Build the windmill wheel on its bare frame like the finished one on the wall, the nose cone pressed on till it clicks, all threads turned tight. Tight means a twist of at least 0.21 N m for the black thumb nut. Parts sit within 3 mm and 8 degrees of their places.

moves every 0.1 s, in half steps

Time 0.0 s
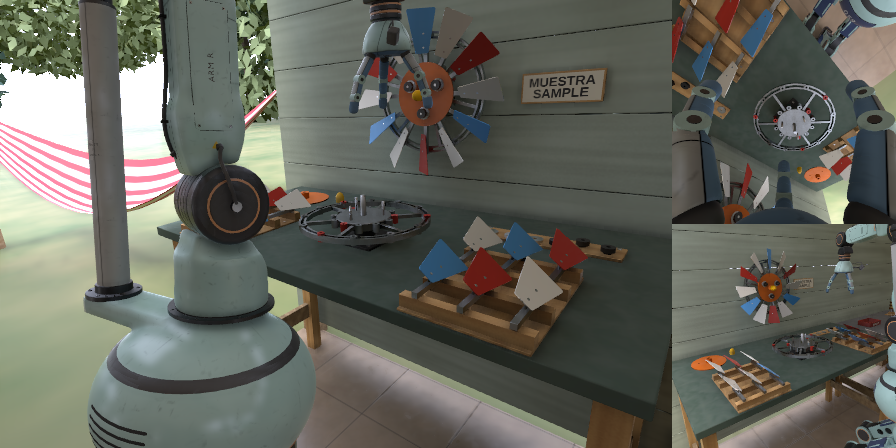C518 R524504466500600499413500549142t500418647i571541647m429541647e453442417

Rt500501500i499500500m501500500
R511506493500514500500t500512500i490494500m510494500
R527516484500534500500
R546530474497560501500t500511499i491495499m509495499
R563542464497584503500t500507499i491495499m509495499
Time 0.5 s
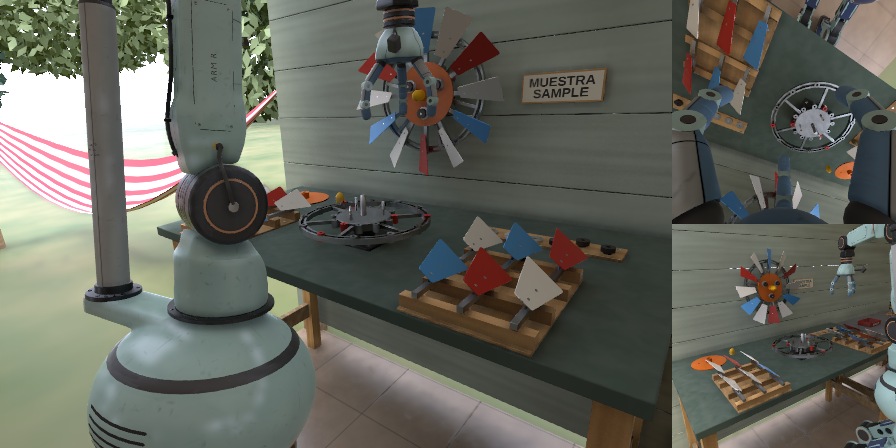C518 R531509461499600499434500575122t500431647i560534647m440534647e455442419

R574548457496600500500t500506500i490495500m510495500
R581550453494608500500t500505500i490494500m510494500
R583552454494612498500t500506500i489494500m511494500
R584552452494614498500t500507500i490494500m510494500
R582552452493614497500t500508500i490494500m510494500
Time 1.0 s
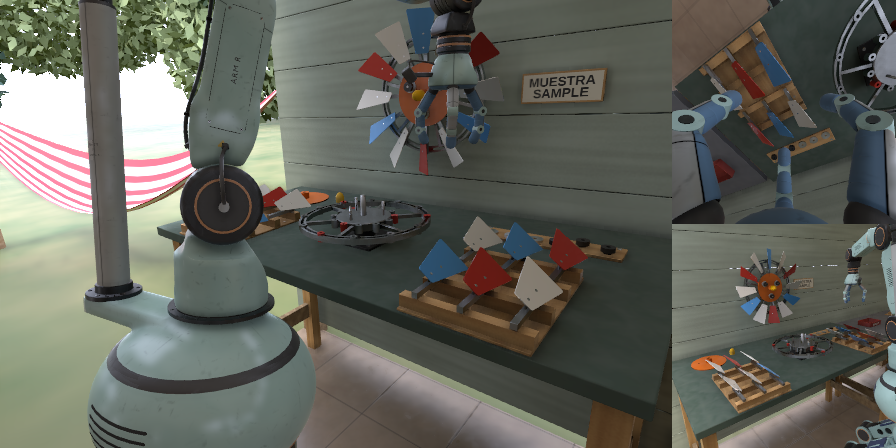C518 R553523449496600496531505595092t500441646i544526647m456526647e472446425

R581552453493610497500t500508500i490494500m510494500
R582554452493612497500t500508500i490494500m510494500
R584554452491614495500t500509500i490494500m510494500
R584552452489612494500t500510500i490494500m510494500
R582552452489612494500t500512500i490494500m510494500
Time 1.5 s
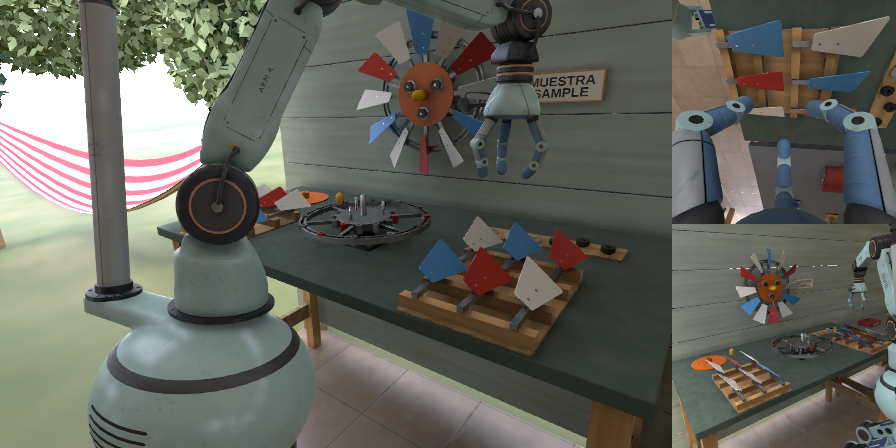C518 R576537435493600493598508518061t500455647i530517647m470517647e494455427

R579560453491610495500t500512500i489494500m511494500
R576570456492604493500t500512500i491495500m509495500
R565582462490590492500t500512500i495497500m505497500
R548594473491568495500t500512500i497498500m503498500
R532596482495544496500t500503499i494496498m506496498
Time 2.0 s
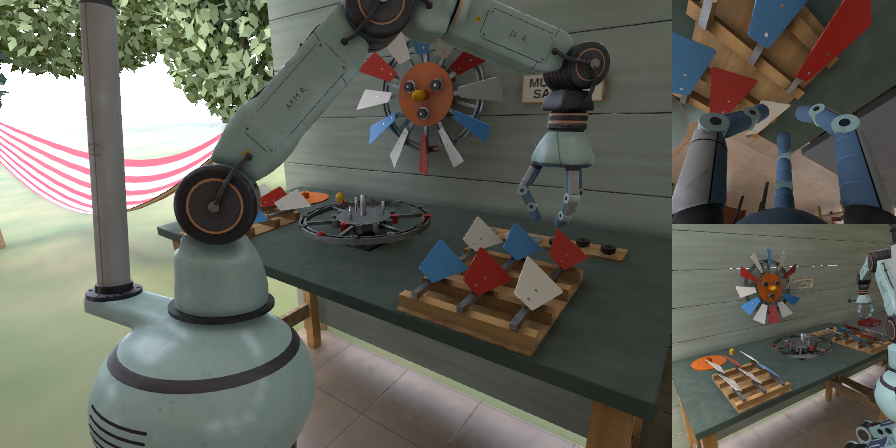C518 R593559425491599491580502441033t500473647i520512647m480512647e514469425

R521596489497528497500t500512495i481489491m519489491
R508580495499514497500t500504499i495497498m505497498
R502562501t500513496i488493494m512493494
R499536502t500498503i510506505m490506505
hold
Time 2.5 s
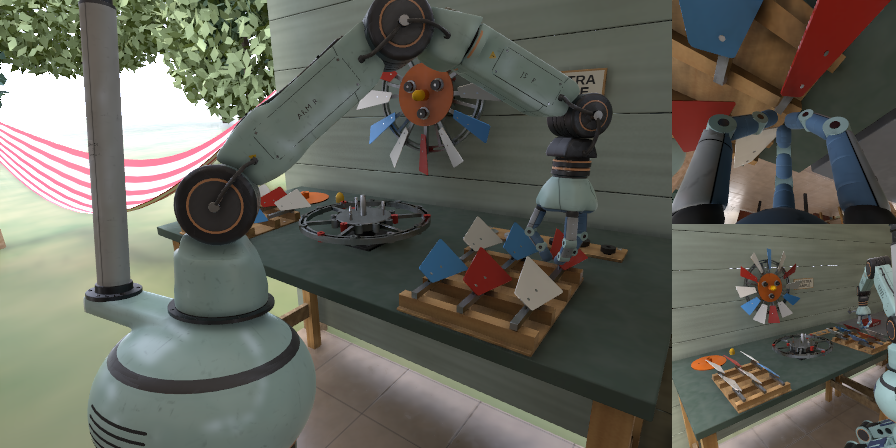C518 R595576424491599491575500433014t500481645i511507644m489506644e522477425

R500502500
hold
hold
R500502500
R500520500498500499500
R503538499
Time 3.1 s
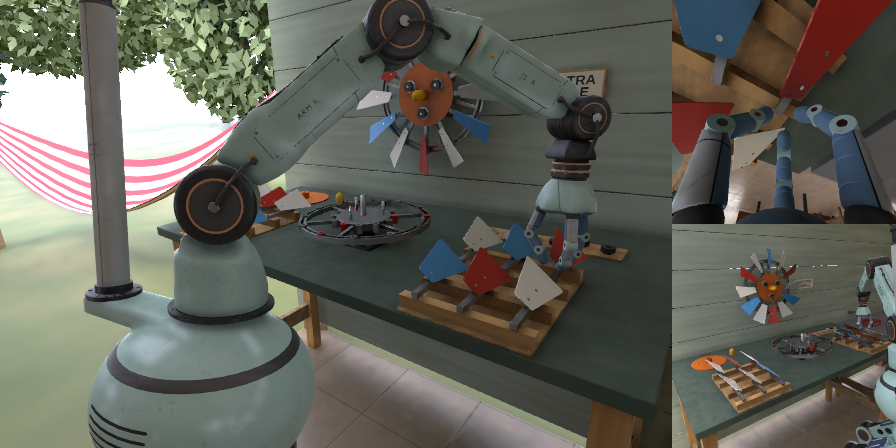C518 R595578424492599491575500434028t500477647i519511647m481511647e522478425

R504540501497500501500
R503534503t500505500i495497500m505497500
R501520503
R500508500t500505500m505497500
Rt500505500i495497500m505497500
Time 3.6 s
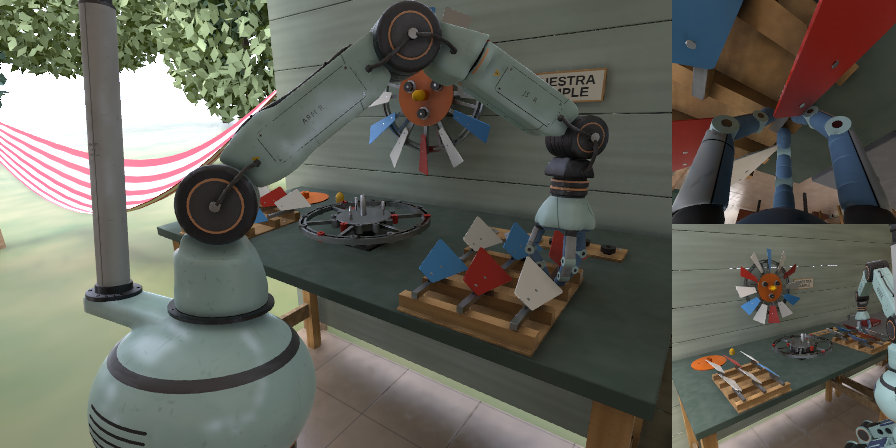C518 R595584425491599490575499434019t500481647i515509647m485508647e525481426

Rt500501500i495497500m505497500
Ri495497500m505497500
Ri494496499m506496499
Ri494496499m501499499
Ri494496499
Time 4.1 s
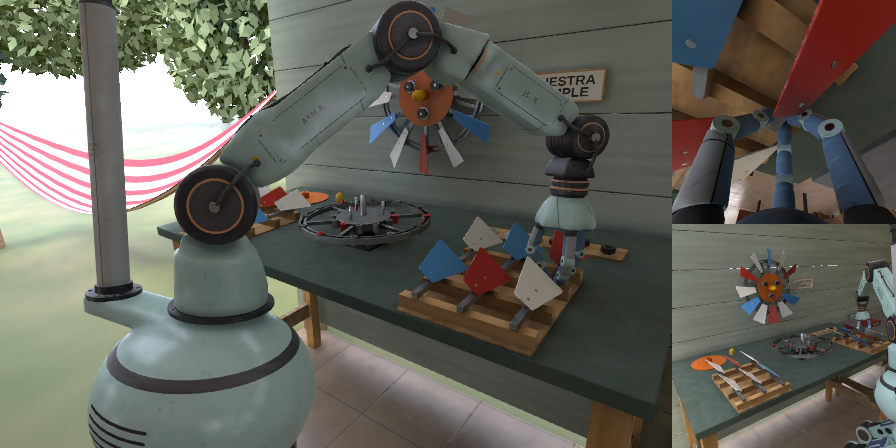C518 R595584425491599490575500434012t500481647i509506648m490506648e525481426

Ri496497499m502498499
Rt500513494i485490490m517489490
Rt500525486i473482476m530482476
Rt500533478i466478463m535479465
Ri467479465m532480468
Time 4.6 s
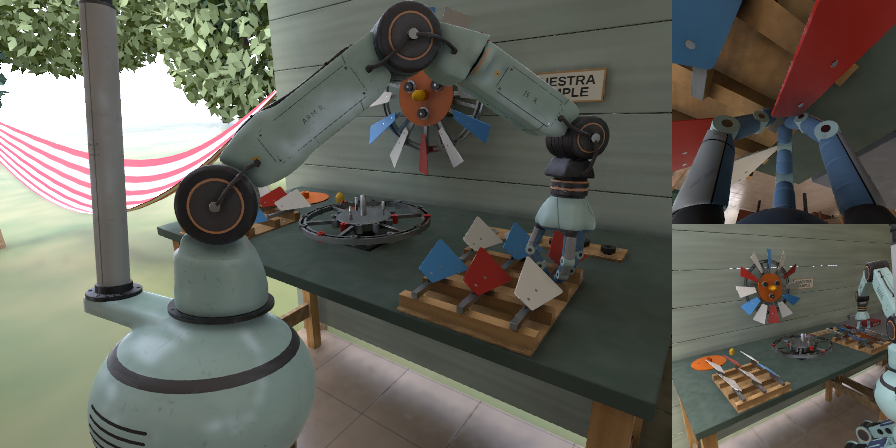C518 R595585425491599490575500434005t500482646i505504646m495504645e525481426

R500502500t500531480i467479465m533480467
R500488500
R500474500i467479465
R500464500
R500458500
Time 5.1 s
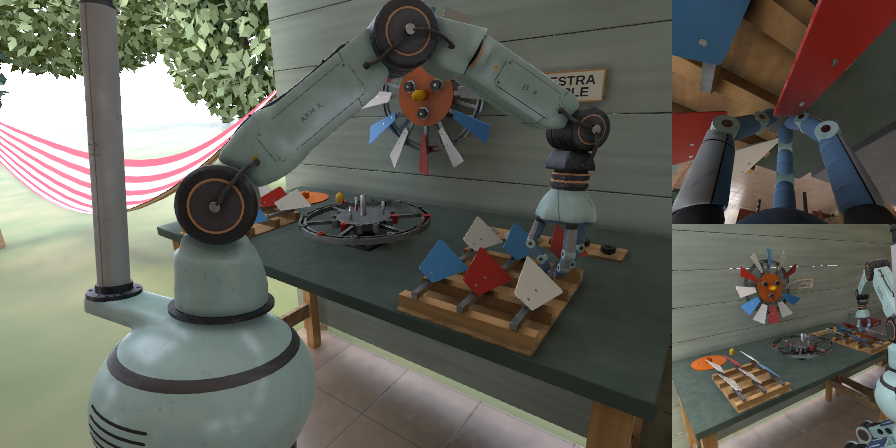C518 R595580425492599489575499434004t500483646i505505646m495505645e523479426

R500442500
R500432500
R500436500
R500454500
R501474498
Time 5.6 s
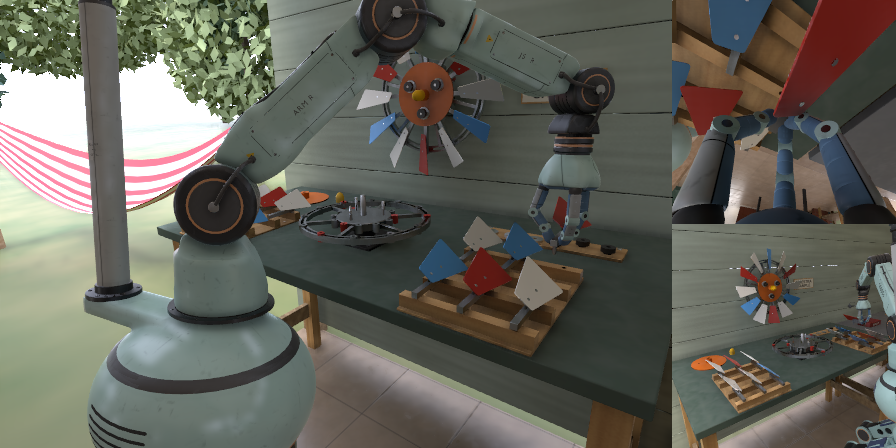C518 R595565425492599489575499434004t500483646i505505646m495505645e519474425

hold
hold
hold
hold
R499476504501508498500
R494452511501518498500
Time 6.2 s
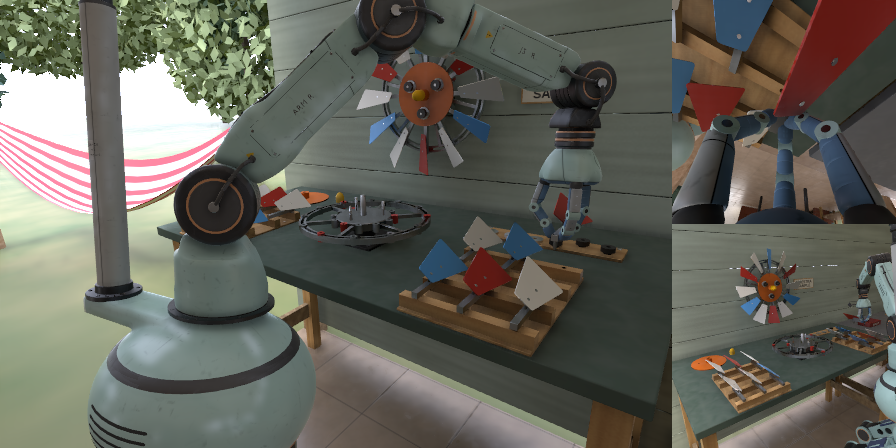C518 R595563424491599489574499433004t500483646i505505646m495505645e518473425

R476446536501528496500
R455454564503534497500
R440472587503534499500
R432490596503532499500
R429500604503532499500
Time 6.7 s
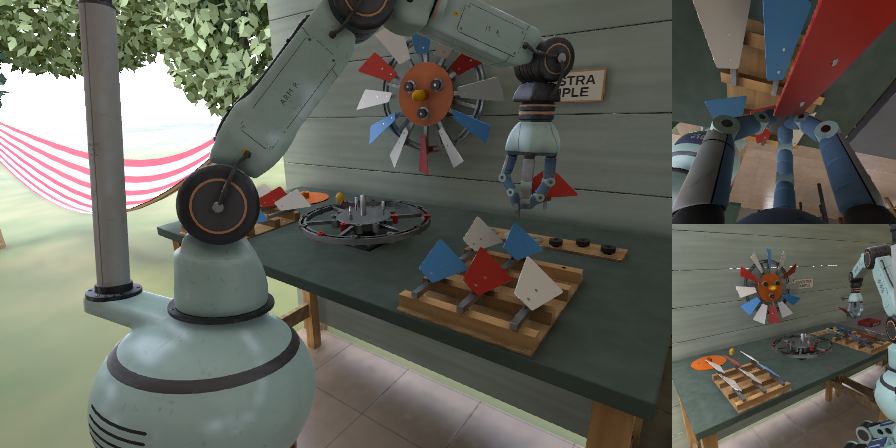C518 R583552443492599494550498414004t500483646i505505646m495505645e507464430

R427500605503532499500
R427500605503530499500
R427498603503532499500
R427498603502532501500
R427500603504532501500
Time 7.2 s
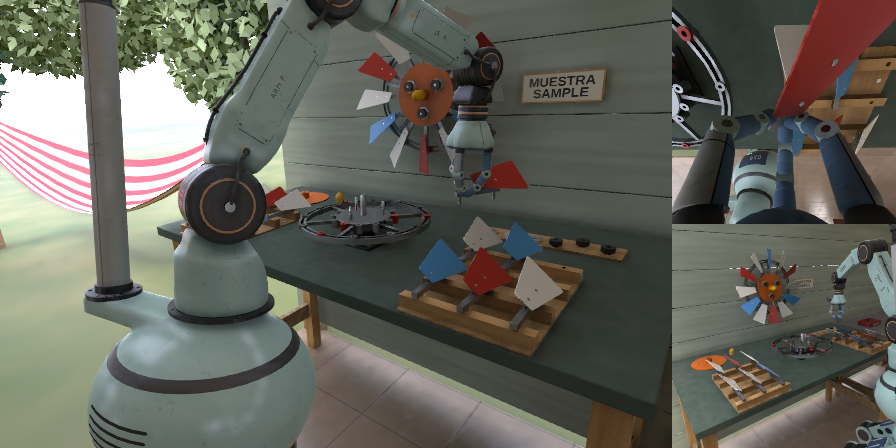C518 R563552471492600497523499403004t500483646i505505646m495505645e495459438

R427500603504532501500
R427500603502530501500
R427498605502530501500
R429500604504532501500
R431508600504532501500
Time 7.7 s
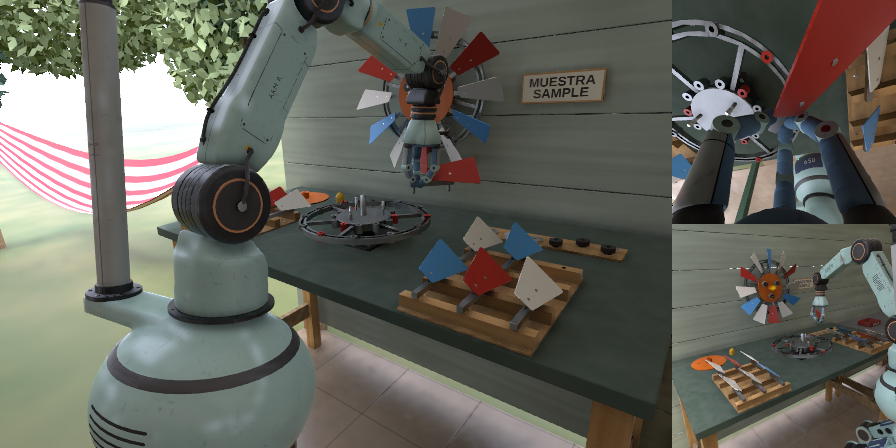C518 R543552500492600501493500400004t500483646i505505646m495505645e487459446

R438518588504528501500
R459544559502518501500
R484570526502508501500
R498566506
R501548498
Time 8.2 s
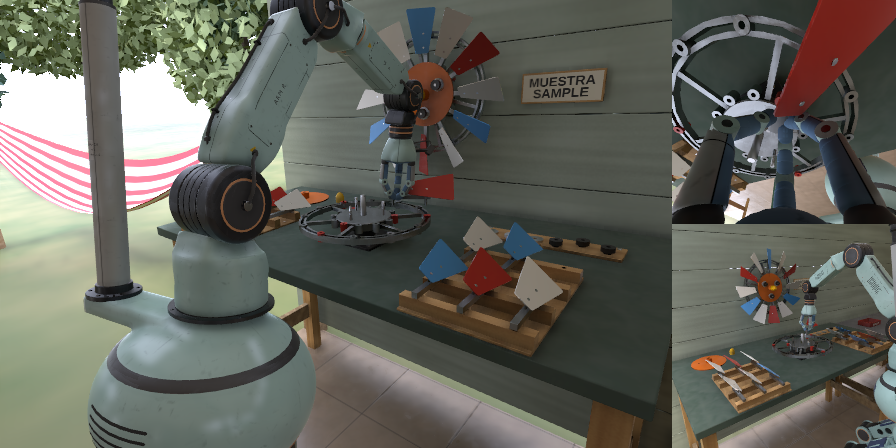C518 R534564514492600503479501402004t500483646i505505646m495505645e488463454

R499526497
hold
hold
hold
hold
R504508501498500499500
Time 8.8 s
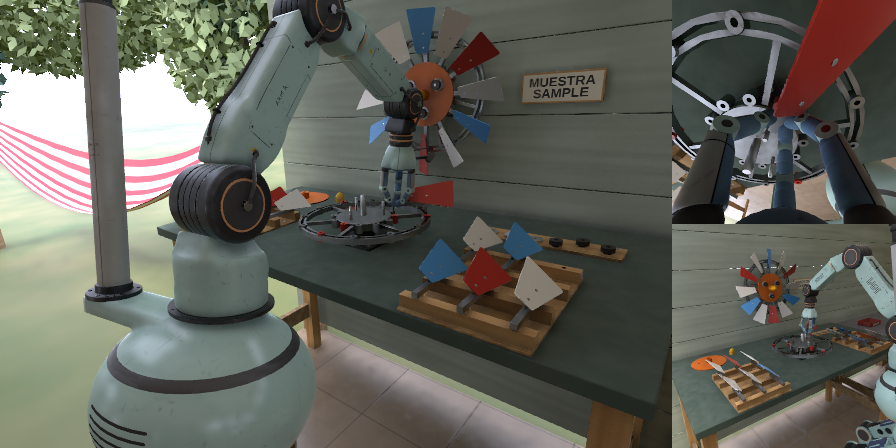C518 R534569513492600504479502402004t500483646i505505646m495505645e488464455

R508516501
R506518500498500499500
R502518501
R500520500
R500520500
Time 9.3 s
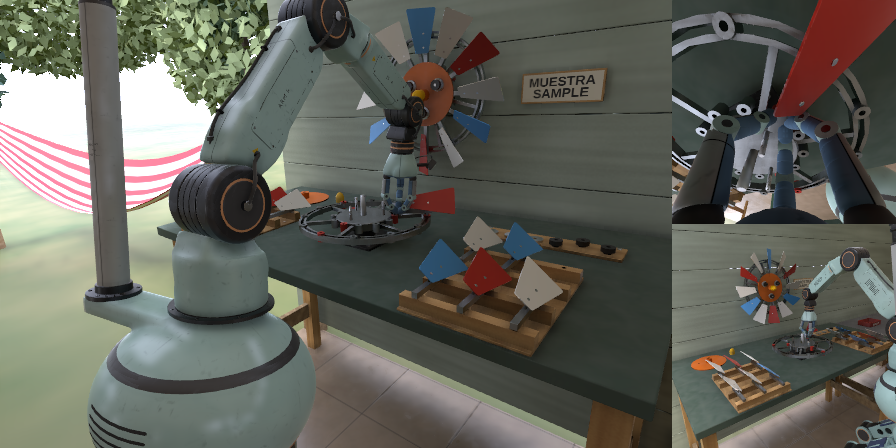C518 R535573514492600502479501402004t500483646i505505646m495505645e490467457

R500512500
hold
hold
Rt500524487i473483476m526483477
Rt500509497i490494494m510494494
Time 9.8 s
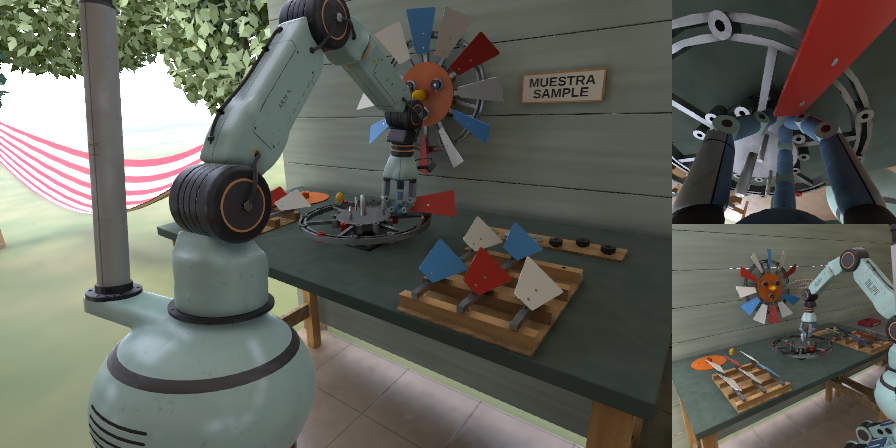C518 R535575514492600502479501402004t500483646i505505646m495505645e490467457

Rt500499500i501500500m499500500
Rt500497500i502501500m498502500
Rt500496499i504502499m496502499
R500496500t500492499i511506499m489505500
R497482501t500492500i511505500m489505501
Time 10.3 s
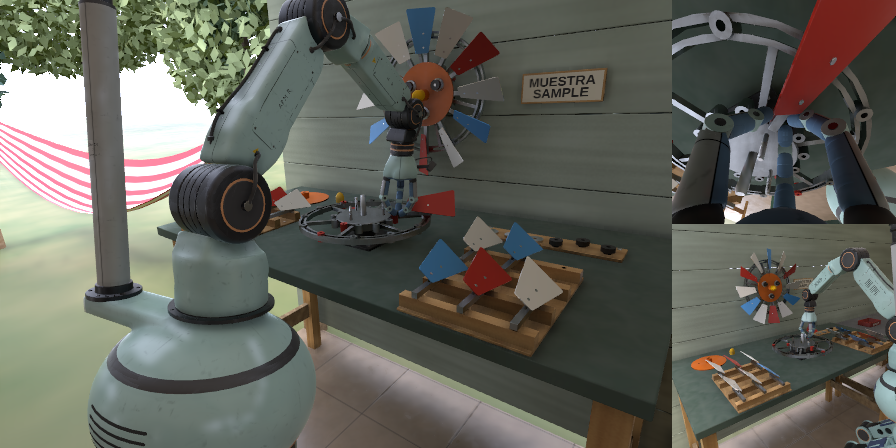C518 R535574513492600502479501402020t500475646i512509646m488508645e490467457

R496464500t500497501i510504501m490504502
R495438502t500504501
R500420496500496500500
R515424465498480499500
R533446429497464501500
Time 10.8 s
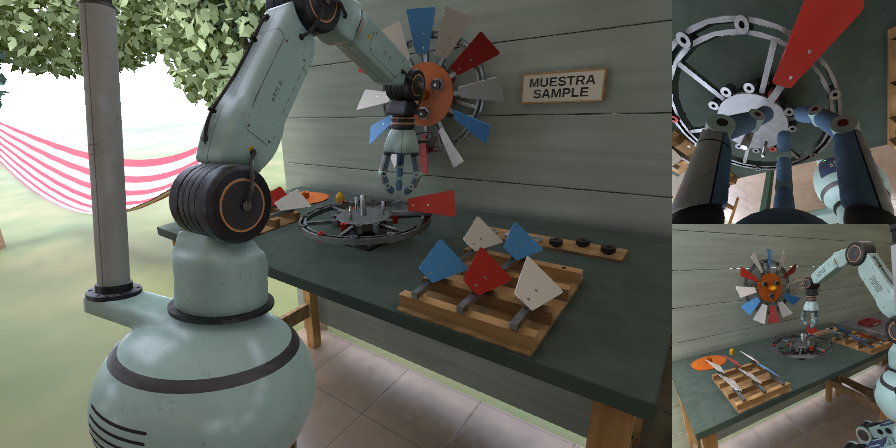C518 R536557509493600501489500401028t500478647i519511647m481511647e486461451

R547474402497452501500
R555492386497444501500
R554500384497442501500
R557502380497440501500
R558502379497440501500
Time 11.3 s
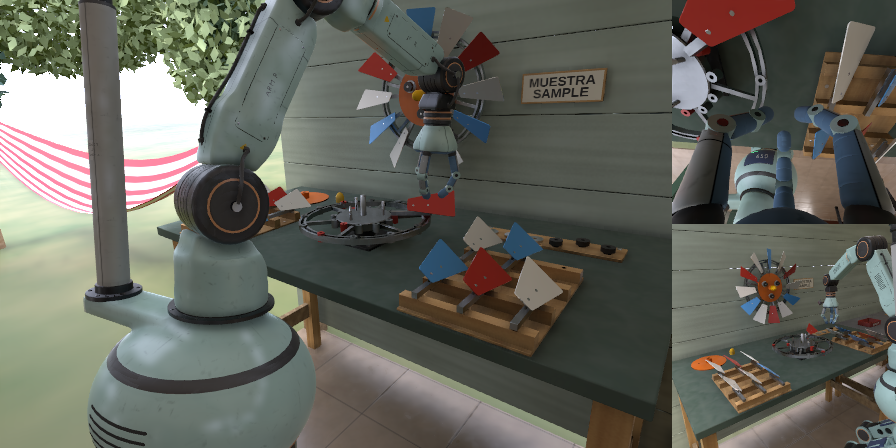C518 R549555480492600497536500407028t500478647i519511647m481511647e488456440

R557506382497440501500
R552520389497444503500
R544540405497452503500
R529564438497468501500
R514578473498486499500
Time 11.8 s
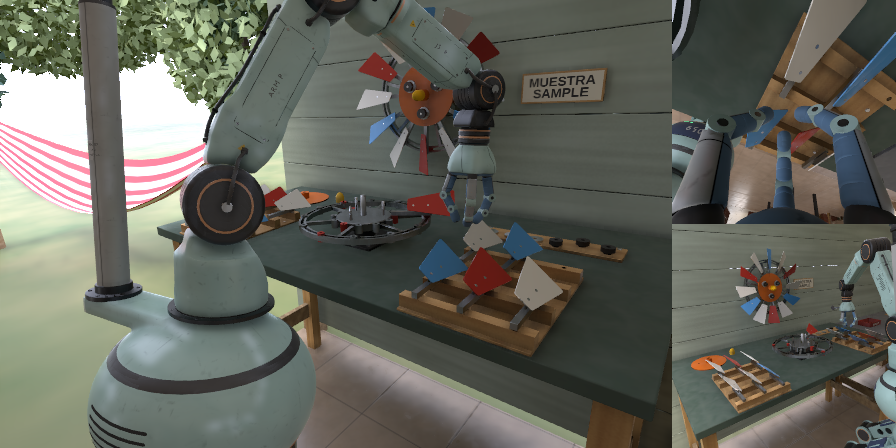C518 R562566453492599492574501433028t500478647i519511647m481511647e496458435

R505572493498496499500
R500552500
R498528499
hold
hold
R499500502
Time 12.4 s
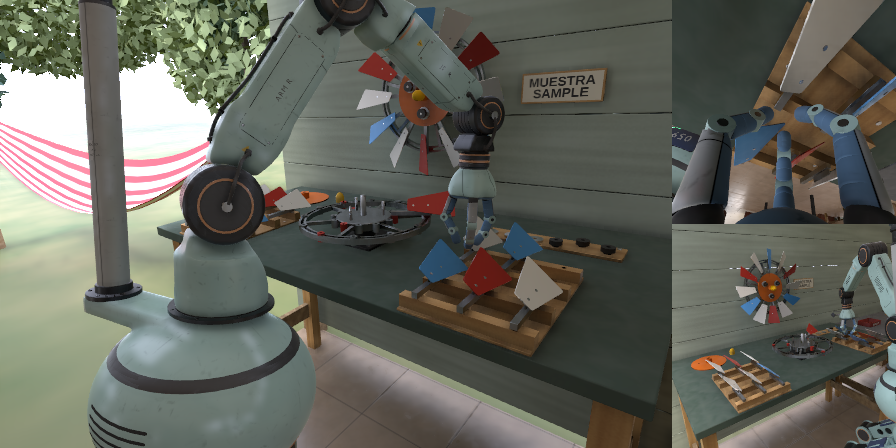C518 R562575453492599491574500433028t500478647i519511647m481511647e501462437

hold
hold
hold
R501522503
R502544505497498501500
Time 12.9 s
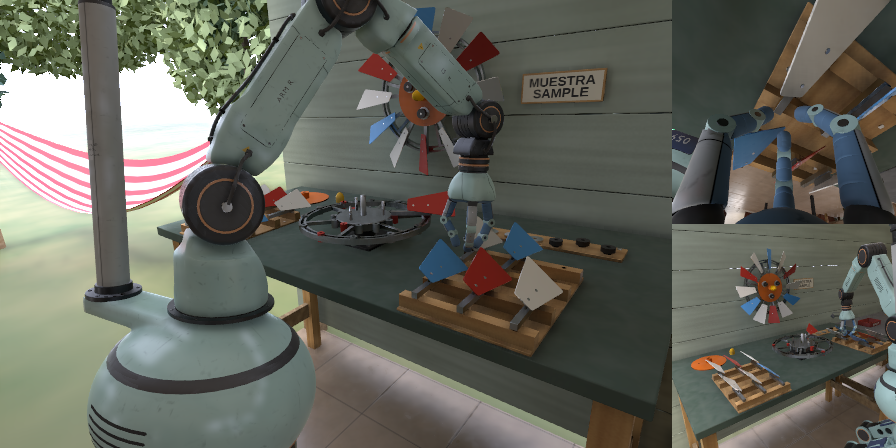C518 R562578453492599491574500433028t500478647i519511647m481511647e501463437

R504548506
R505540504t500505500i496497500m504497500
R501524503
Rt500505500i495497500m505497500
Rt500505500i495497500m505497500
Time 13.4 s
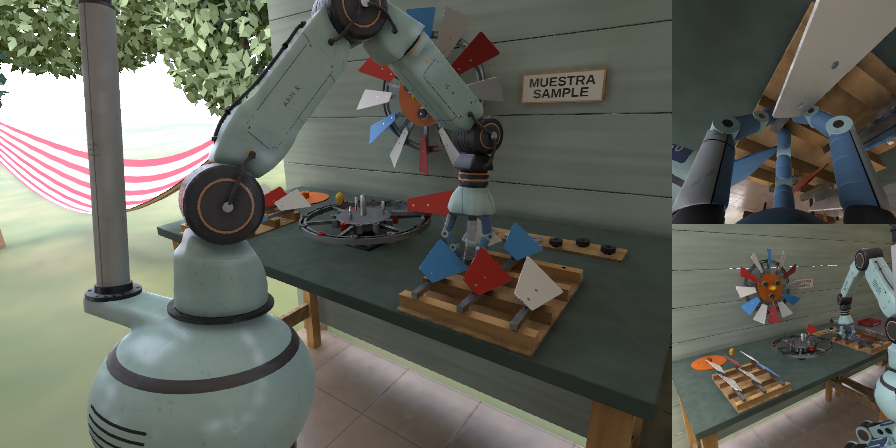C518 R563585454491599490575500434020t500482647i516509647m484509647e505467439

Rt500499500i495497500m505497500
Rt500499500i495497500m501500500
Ri494496499
R501506498i494496499
Ri494496499
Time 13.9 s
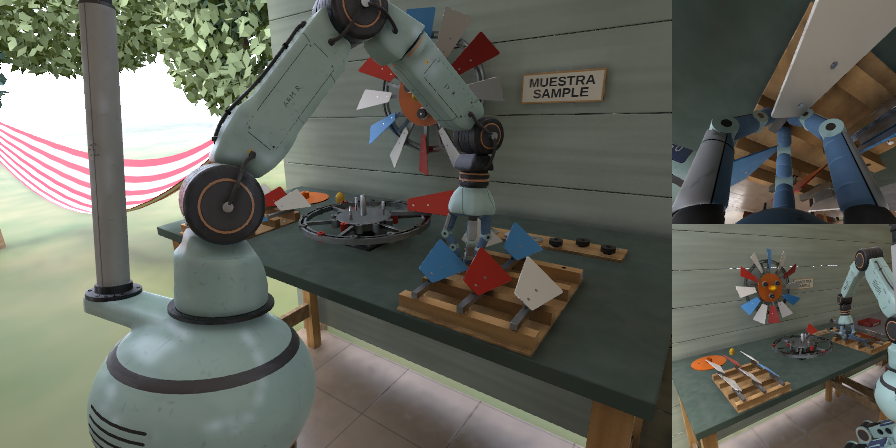C518 R563585454491599490575500434015t500481647i510507648m487508647e506467439

Ri494496499
Ri494495499
Rt500511495i485490490m515491492
Rt500523488i473482476m528483479
Rt500532480i466478462m535479468
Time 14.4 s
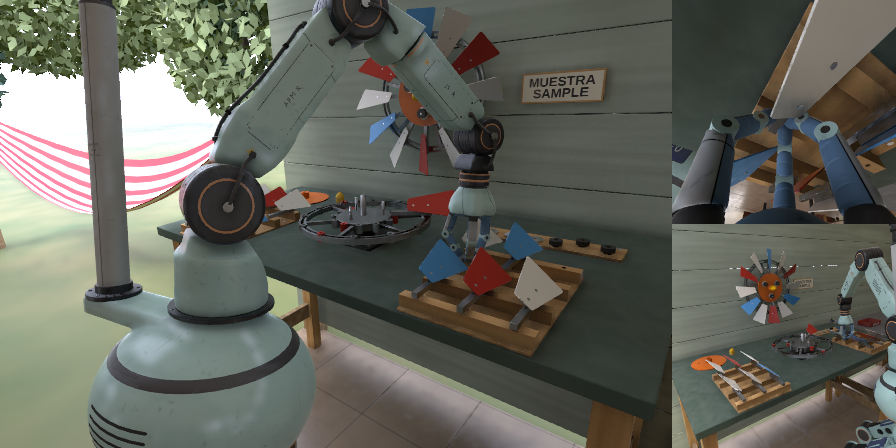C518 R563585454491599490575500434005t500483646i505505646m494505644e506467439

R499502497m528482473
R499488497i467478464m529481472
R499474497
R498464499
R498458499
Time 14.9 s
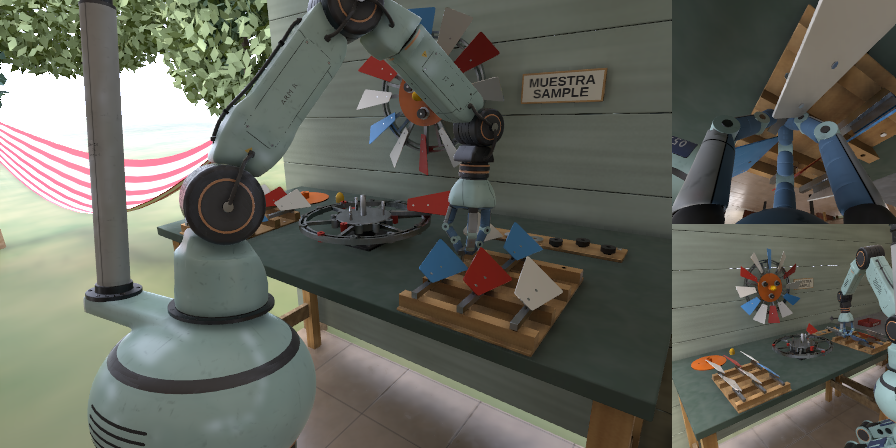C518 R563579454492599490575500434004t500484645i504505646m495505643e504465439

R501442498
R502432501
R500438500
R500452500
R500474500
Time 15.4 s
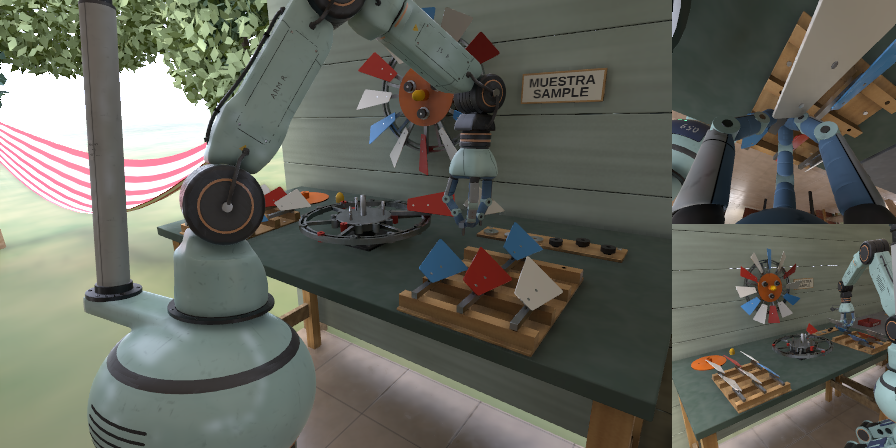C518 R563564454492599490575499434004t500484645i504505646m495505643e497459436

hold
Ri467478464
hold
hold
R499472504502506501500
R494446515503510499500t500529481
